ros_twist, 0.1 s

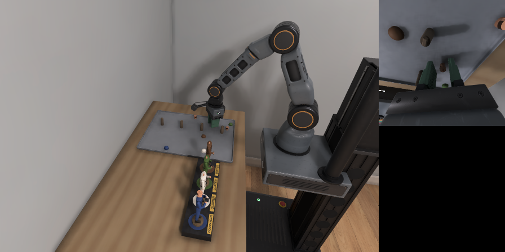R 423 -70 31, 0 0 -100, 50 -87 0, 29. Base. Camera 361 884 683, 15 -80 -58, -98 -21 3

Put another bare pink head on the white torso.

twist: {linear: {x: 0.001, y: 0.000, z: -0.031}, angular: {x: 0.00, y: 0.00, z: 0.00}}
gripper: {position: 0.029}
cmd_vel: {linear: {x: 0.000, y: 0.000}, angular: {z: 0.00}}
